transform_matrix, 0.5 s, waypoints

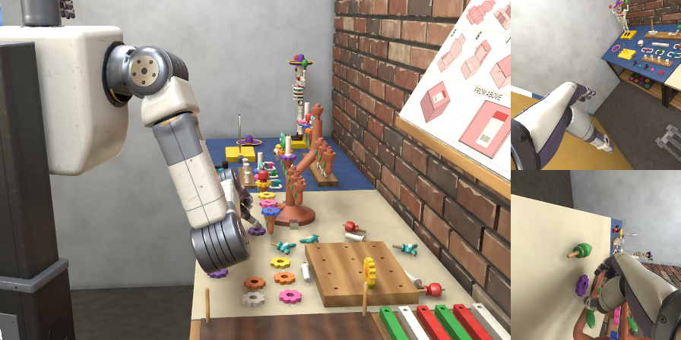R 475 -293 38, 47 -52 -71, 73 68 -1, 33, tips 15 14 124, 15 79 126, 6 43 74, -10 40 66, -21 39 60. L 549 299 587, 0 0 -100, -100 0 0, 96, tips 15 12 123, 21 -106 124, 4 -106 125, -13 -107 122, -28 -104 102. Base. Camera -920 -696 601, 93 26 -28, 27 -96 -1
right matrix: -0.492 0.732 0.472 0.475 0.517 0.682 -0.517 -0.293 -0.700 -0.010 -0.714 0.038; gripper: 0.033; thumb: 0.015 0.014 0.124; index: 0.015 0.079 0.126; middle: 0.006 0.043 0.074; ring: -0.010 0.040 0.066; little: -0.021 0.039 0.060
left matrix: 0.002 -1.000 0.002 0.549 -1.000 -0.002 -0.002 0.299 0.002 -0.002 -1.000 0.587; gripper: 0.096; thumb: 0.015 0.012 0.123; index: 0.021 -0.106 0.124; middle: 0.004 -0.106 0.125; ring: -0.013 -0.107 0.122; little: -0.028 -0.104 0.102
base: 0.000 0.000 0.000

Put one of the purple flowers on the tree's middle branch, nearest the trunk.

right matrix: -0.466 0.743 0.481 0.481 0.521 0.670 -0.529 -0.303 -0.715 0.004 -0.699 0.013; thumb: 0.015 0.013 0.124; middle: 0.006 0.044 0.074; little: -0.022 0.039 0.059
left matrix: 0.002 -1.000 0.002 0.549 -1.000 -0.002 -0.002 0.299 0.002 -0.002 -1.000 0.588
